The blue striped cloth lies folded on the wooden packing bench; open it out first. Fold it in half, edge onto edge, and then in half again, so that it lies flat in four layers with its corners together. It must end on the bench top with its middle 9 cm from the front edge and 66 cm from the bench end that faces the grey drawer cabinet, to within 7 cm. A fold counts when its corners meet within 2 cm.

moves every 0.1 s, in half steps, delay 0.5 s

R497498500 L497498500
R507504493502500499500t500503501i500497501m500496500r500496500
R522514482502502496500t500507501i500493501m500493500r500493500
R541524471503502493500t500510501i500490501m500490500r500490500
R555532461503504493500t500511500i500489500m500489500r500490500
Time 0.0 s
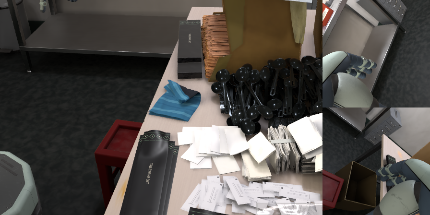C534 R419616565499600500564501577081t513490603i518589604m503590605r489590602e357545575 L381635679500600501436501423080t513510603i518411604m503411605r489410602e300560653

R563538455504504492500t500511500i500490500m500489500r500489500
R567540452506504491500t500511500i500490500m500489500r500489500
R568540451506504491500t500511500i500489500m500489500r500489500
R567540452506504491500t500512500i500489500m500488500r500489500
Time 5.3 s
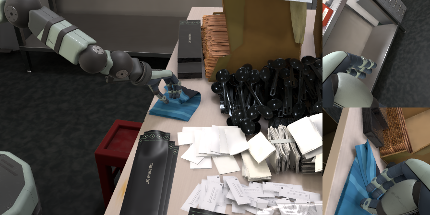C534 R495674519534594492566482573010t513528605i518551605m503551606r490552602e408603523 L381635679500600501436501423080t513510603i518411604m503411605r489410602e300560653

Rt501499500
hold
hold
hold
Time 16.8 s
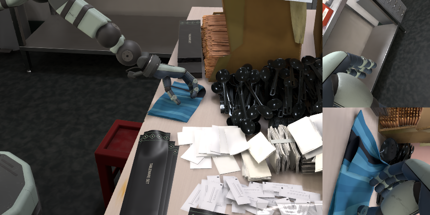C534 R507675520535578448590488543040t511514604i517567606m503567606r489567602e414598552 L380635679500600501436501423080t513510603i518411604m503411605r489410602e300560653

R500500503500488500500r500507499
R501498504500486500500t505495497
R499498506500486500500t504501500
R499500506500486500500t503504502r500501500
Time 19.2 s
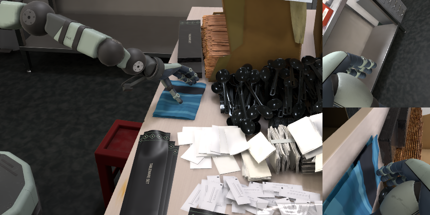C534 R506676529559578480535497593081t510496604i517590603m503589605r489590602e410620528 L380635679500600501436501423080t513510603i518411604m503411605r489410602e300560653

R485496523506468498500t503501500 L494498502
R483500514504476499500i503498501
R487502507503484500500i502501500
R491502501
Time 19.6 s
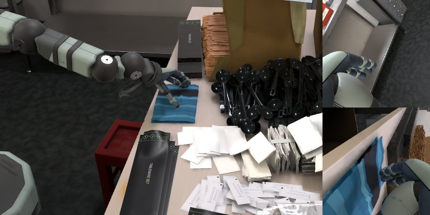C534 R503676526561579491517498598081t513493603i516590604m503589605r489590602e407621522 L381635679500600501436501423080t513510603i518411604m503411605r489410602e300560653

Ri501501499
Ri500500499
Ri500499500
Ri499498501
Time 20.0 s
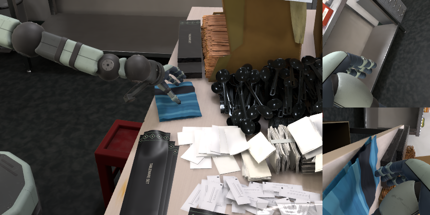C534 R502675529562578505499495600081t514493602i519585605m503589605r489590602e408624524 L380635679500600501436501423080t513510603i518411604m503411605r489410602e300560653

Ri499496502
Ri499495502
Ri499494501
hold
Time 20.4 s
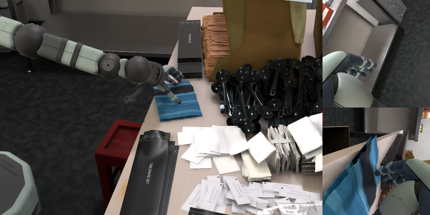C534 R501675529562578505497495600081t513493602i519586604m503589605r489590602e408625524 L380635679500600501436501423080t513510603i518411604m503411605r489410602e300560653

hold
hold
Ri500498501
hold
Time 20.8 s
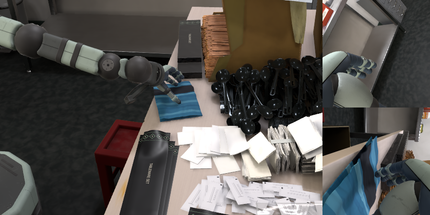C534 R501675529562578506497495600081t513493602i518584606m503589605r489590602e408625524 L380635679500600501436501423080t513510603i518411604m503411605r489410602e300560653

hold
Ri501498500
hold
Ri501499500
hold
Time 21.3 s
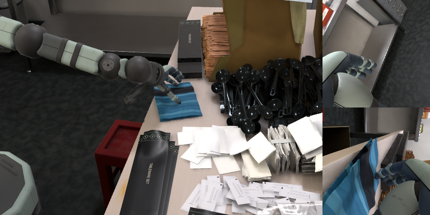C534 R501675529562578505497495600079t513493602i517581606m503589605r489590602e408625524 L380635679500600501436501423080t513510603i518411604m503411605r489410602e300560653

hold
Ri501499500
hold
hold
hold
Ri501498501
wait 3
R495502503i502499500
hold
Ri502500500
hold
hold
Re500492497
R496492505i501500500
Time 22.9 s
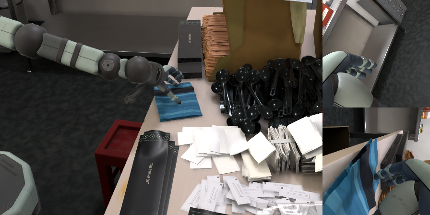C534 R501675529562578506497495600079t513493602i518580606m503589605r489590602e408625524 L380635679500600501436501423080t513510603i518411604m503411605r489410602e300560653

R496476505
R497462502501504502500i500502500
R495464496504512502500t498498501i499507498e492478481 L496498501
R493478497507522507500t497497501i499508498
R492490496509528513500t497497501
R495496496509532513500t498498500
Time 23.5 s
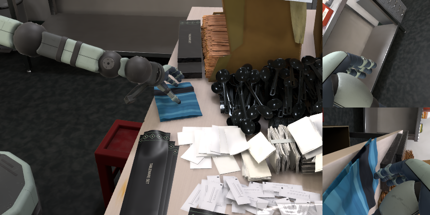C534 R502674530562579506497495600079t515494602i518580606m503589605r489590602e408622523 L381635679500600501436501423080t513510603i518411604m503411605r489410602e300560653

R495498496511534512500
R493496497512534513500
R492496496512532513500
R494498495511532512500
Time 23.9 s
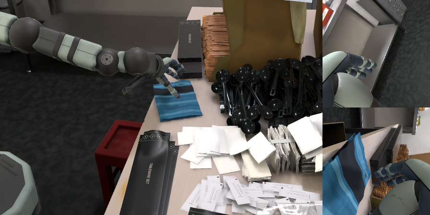C534 R502669529559581502509491599081t514491603i518587605m503589605r489590602e407618521 L380635679500600501436501423080t513510603i518411604m503411605r489410602e300560653

R493500497512532513500e513472522
R494496499510530515500
R495492493509532513500
R494494492508534511500
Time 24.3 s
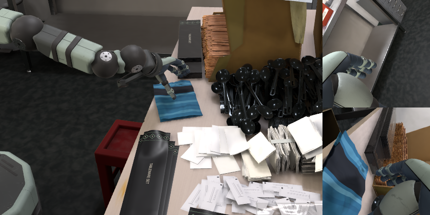C534 R502669528551586495534486593081t513490603i518589604m503589605r489590602e408617523 L381635679500600501436501423080t513510603i518411604m503411605r489410602e300560653

R494496492508534511500
R497496492509532513500
R498496494509532513500 L497498500
R497496495509532513500
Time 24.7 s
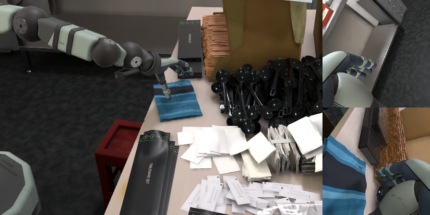C534 R501669528541591492555483582081t513490603i518589604m503589605r489590602e411609529 L381635679500600501436501423080t513510603i518411604m503411605r489410602e300560653

R498496497509532513500
R497498495511532512500
R497498495511534512500
R498496494509534513500
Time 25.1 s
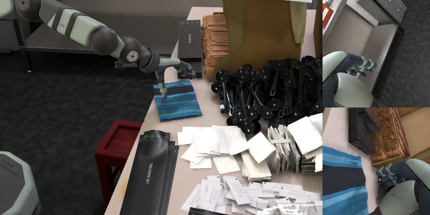C534 R501669526530595490575483564081t513490603i518589604m503589605r489590602e412601535 L381635679500600501436501423080t513510603i518411604m503411605r489410602e300560653

R499496496509532513500
R498496497511532512500
R498496497511530512500
R498498494509528513500
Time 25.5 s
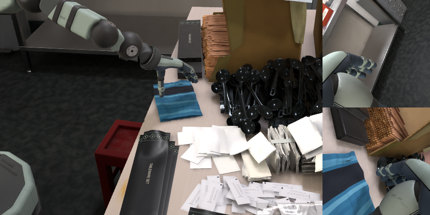C534 R501669525519598492589486543081t513490603i518589604m503589605r489590602e412597538 L381635679500600501436501423080t513510603i518411604m503411605r489410602e300560653

R498506494507524510500
R497520495505518507500
R496522498
R497512500
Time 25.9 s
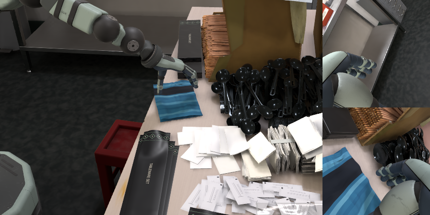C534 R501669525508600496598493519081t513490603i518589604m503589605r489590602e412595540 L381635679500600501436501423080t513510603i518411604m503411605r489410602e300560653

R496500501502500499500
hold
hold
R497498500
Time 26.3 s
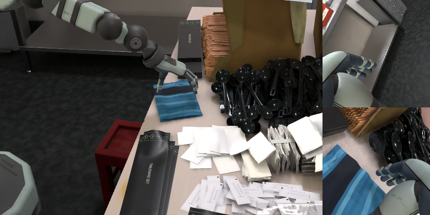C534 R501672524501600500600499503081t513490603i518589604m503589605r489590602e412598540 L381635679500600501436501423080t513510603i518411604m503411605r489410602e300560653

hold
hold
hold
hold
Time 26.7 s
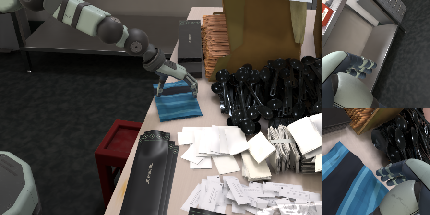C534 R501673524501600501600499503081t513490603i518589604m503589605r489590602e412598540 L381635679500600501436501423080t513510603i518411604m503411605r489410602e300560653

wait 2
R496500501
R494506499
R493508500
R493508500
R494506499
R494508499
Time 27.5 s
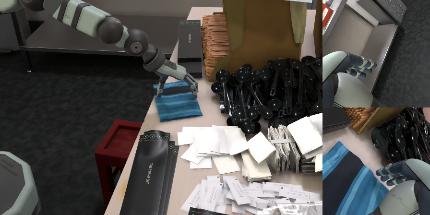C534 R501673524501600501600499503081t513490603i518589604m503589605r489590602e412599539 L381635679500600501436501423080t513510603i518411604m503411605r489410602e300560653

R497508500
R497496500
hold
R496498501
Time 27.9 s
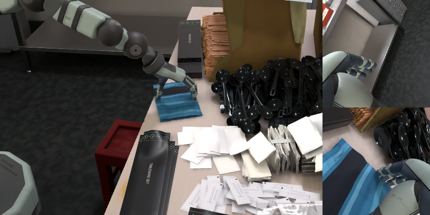C534 R500675524501600501600499503081t513490603i518589604m503589605r489590602e412599539 L381635679500600501436501423080t513510603i518411604m503411605r489410602e300560653

hold
hold
hold
R497498500
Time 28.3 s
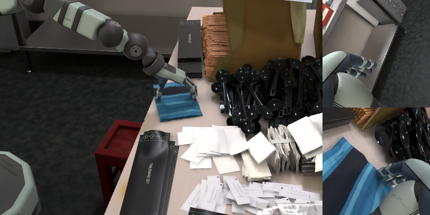C534 R500676524501600501600499503081t512489603i518589604m503589605r489590602e413600539 L380635679500600501436501423080t513510603i518411604m503411605r489410602e300560653

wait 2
R496500501t501500500
R496504501
R497504500497494500500
R495504496494484499500
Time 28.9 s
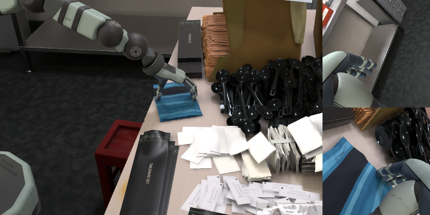C534 R500676524501600501600499503081t512489603i518589604m503589605r489590602e412600539 L381635679500600501436501423080t513510603i518411604m503411605r489410602e300560653

R494504495493476497500
R494504495493470497500t499501500
R493504493492468496500
R493504493491466494500t498503500
R491504491491466494500t497504501
R493504490490466493500
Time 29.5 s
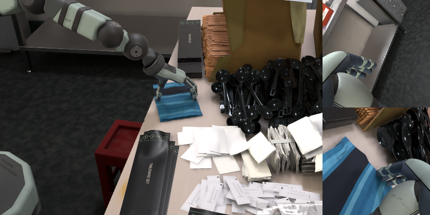C534 R500676524501600499599499511081t514489603i518589604m503589605r489590602e413602538 L380635679500600501436501423080t513510603i518411604m503411605r489410602e300560653

R493504490490468490500t497504501
R492504489490468490500t497505501
R491506487490468490500t498506501
R490504485489468488500
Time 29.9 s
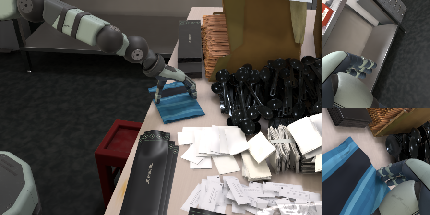C534 R499676523504600493594498534081t515489603i518589604m503589605r489590602e412607533 L380635679500600501436501423080t513510603i518411604m503411605r489410602e300560653

R490504485488468487500
R490504485490470485500t500500499
R490504483490470485500
R489504481488470484500t502499500
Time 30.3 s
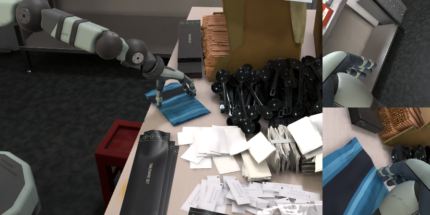C534 R499676521512598487583497555081t512491603i518589604m503589605r489590602e411612528 L380635679500600501436501423080t513510603i518411604m503411605r489410602e300560653

R489502481488470484500
R489502481490470483500t503500501
R488502477490472483500t503500500
R487502472489472481500t504500500
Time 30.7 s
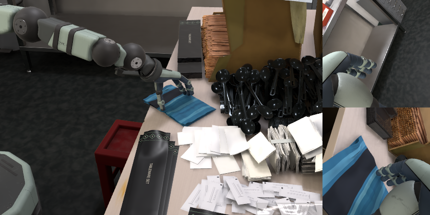C534 R498676518524596483569496573081t511495603i518589604m503589605r489590602e409616524 L380635679500600501436501423080t513510603i518411604m503411605r489410602e300560653

R490502473490474480500
R490500475494480482500
R491500484496486488500t504500500
R494500492
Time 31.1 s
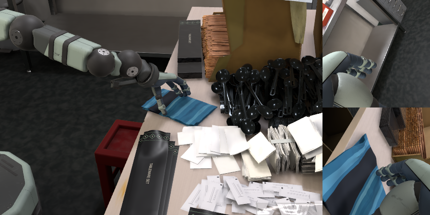C534 R497676514538590481551496586081t511494603i518589604m503589605r489590602e407618520 L380635679500600501436501423080t513510603i518411604m503411605r489410602e300560653

hold
Rt503499500
hold
hold
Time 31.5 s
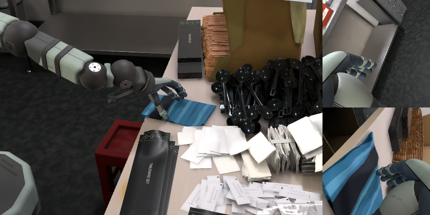C534 R497676508552584483536497593081t512494603i518589604m503589605r489590602e404620515 L380635679500600501436501423080t513510603i518411604m503411605r489410602e300560653

hold
hold
hold
hold
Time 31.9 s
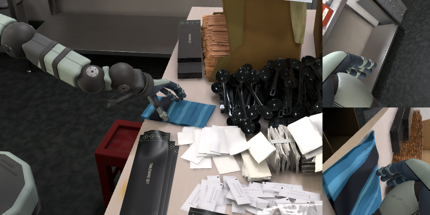C534 R497676508553583483534497594081t513494603i518589604m503589605r489590602e404620515 L380635679500600501436501423080t513510603i518411604m503411605r489410602e300560653

hold
hold
hold
hold
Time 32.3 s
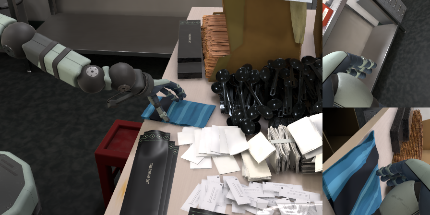C534 R497676508553583483534497594081t513494603i518589604m503589605r489590602e404620515 L380635679500600501436501423080t513510603i518411604m503411605r489410602e300560653

hold
R493502500
R493504500
R489504498500494497500t504499500
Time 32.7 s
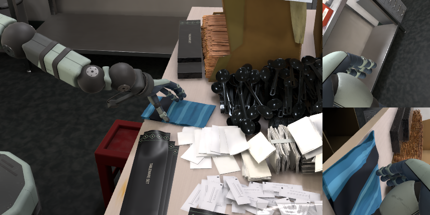C534 R497676508553583483534497594081t513494603i518589604m503589605r489590602e404620515 L380635679500600501436501423080t513510603i518411604m503411605r489410602e300560653

R480504497501486494500
R477502495501480492500
R477502495500480493500
R480502497501486494500t506499500
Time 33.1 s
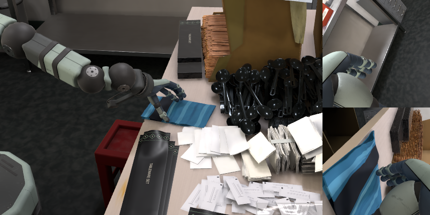C534 R497676508554583483534497594081t513494603i518589604m503589605r489590602e404620515 L380635679500600501436501423080t513510603i518411604m503411605r489410602e300560653

R487502499502494499500
hold
Rt507499500
hold
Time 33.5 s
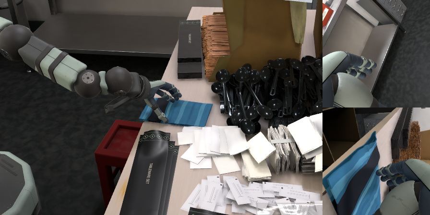C534 R494676507559580490522496598081t512494603i517589604m503589605r489590602e401620512 L380635679500600501436501423080t513510603i518411604m503411605r489410602e300560653

hold
Rt508500500
hold
hold
Rt508499500
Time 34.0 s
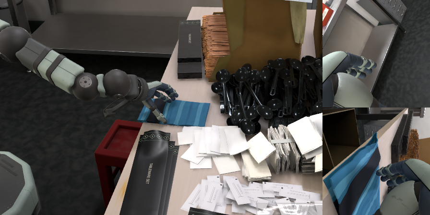C534 R493676507560579492519496598081t512494603i517589604m503589605r489590602e401620511 L380635679500600501436501423080t513510603i518411604m503411605r489410602e300560653

Rt509499500
hold
R493504500
R493506500502500503500
R487504502503500508500
R483502504504500512500t509500500
R488504504504502509500
R491504501
Rt510500500
hold
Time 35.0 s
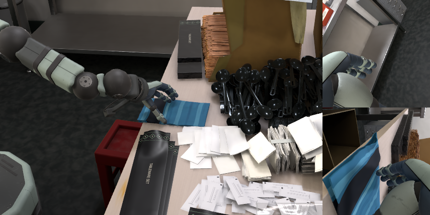C534 R493676507559580492518496598081t512493603i517589604m503589605r489590602e401620511 L380635679500600501436501423080t513510603i518411604m503411605r489410602e300560653

hold
R493492500t505510503i500496501m500497500r500497500
R492482499t502512502i500492501m500493500r500494500
R487474495503502505500t499515502i500490501m500490501r500491500
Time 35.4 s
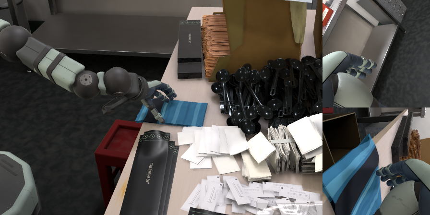C534 R492676508556583492519496598081t512493603i517589604m503589605r489590602e401620512 L380635679500600501436501423080t513510603i518411604m503411605r489410602e300560653

R480468492504504509500t497512500i500490500m500489500r500490500
R474474487505506514500t498509500i500490500m500489501r500489500
R470486482507508517500t499507500i500489500m500489500r500489500
R469492480506508518500t500507500i500489500m500489500r500489500
R470494482506508518500t500507500i500489500m500489500r500489500
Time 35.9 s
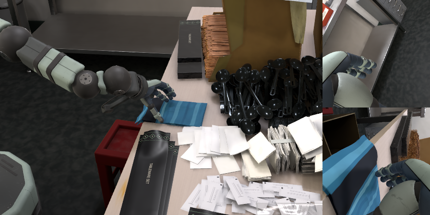C534 R491674507555583492519496598070t515501605i517583605m503585605r489586602e401620512 L381635679500600501436501423080t513510603i518411604m503411605r489410602e300560653

R472496485506506515500t500508500i500490500m500489500r500489500
R476500487504504512500t501513497i500491498m500495499
R483508493501504509500t500499500i500499500m500499500r500499500
R489512495t500499500i500499500m500498500r500499500
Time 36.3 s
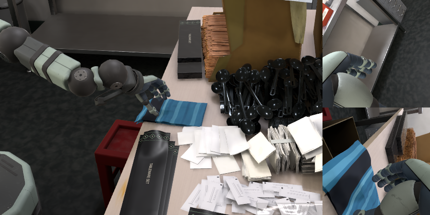C534 R486670504545589493525495597046t513512605i517570606m503571606r489572602e400621510 L380635679500600501436501423080t513510603i518411604m503411605r489410602e300560653

R494508499501500502500t500505499i500497500m500497500r500498500
R496500501t502523493i500487497m500493498
Rt499500500i501500500m500499500
Rt499493502
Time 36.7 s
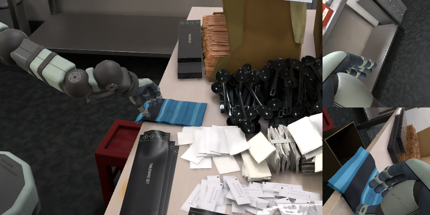C534 R481670501535594494529495595023t513523604i517557605m503560605r489561602e399621509 L381635679500600501436501423080t513510603i518411604m503411605r489410602e300560653

Ri500507502m500502501
hold
hold
hold
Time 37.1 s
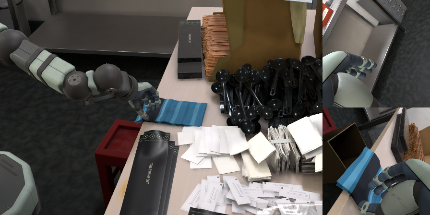C534 R480672500533594495530494595009t514533601i517551604m503556604r489559602e399621509 L381635679500600501436501423080t513510603i518411604m503411605r489410602e300560653

R498498501
hold
hold
hold
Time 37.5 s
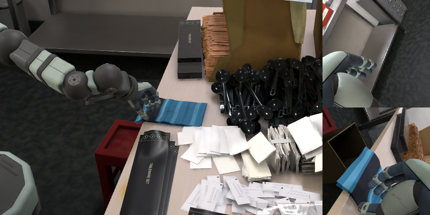C534 R480672500533594495530494595024t512521605i517558606m503558605r489559602e399621509 L381635679500600501436501423080t513510603i518411604m503411605r489410602e300560653

R494500502
R492504503
R492506506
R492508506
R493508505
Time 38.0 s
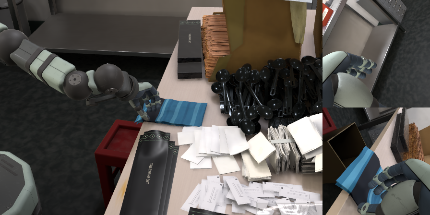C534 R481672500533594495530494595024t512521605i517558606m503558605r489559602e399621509 L381635679500600501436501423080t513510603i518411604m503411605r489410602e300560653

R495508503
R496506501
R496506501
R496496501
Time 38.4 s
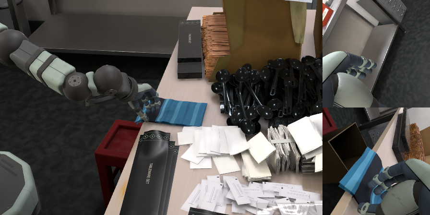C534 R480674501533594495530494595024t512521605i517558606m503558605r489559602e399621509 L381635679500600501436501423080t513510603i518411604m503411605r489410602e300560653

Rt501499500
hold
hold
hold
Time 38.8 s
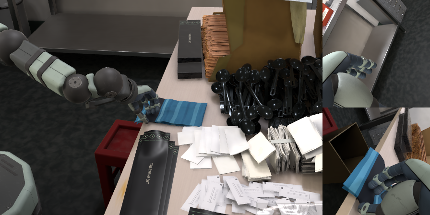C534 R480675501534594495530494595024t512521605i517558606m503558605r489559602e399621509 L380635679500600501436501423080t513510603i518411604m503411605r489410602e300560653

hold
R498498504t500504500i500495500m500497500r500497500
R499498506t500506500i500494500m500495500r500495500
R497498507i500494500
